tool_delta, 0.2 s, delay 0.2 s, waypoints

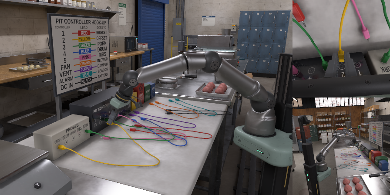R -156 416 1126, -42 90 11, -39 -7 -92, 12. Camera 478, 0 26 97, 100 -1 0

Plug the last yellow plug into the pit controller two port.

R485498512500500500489
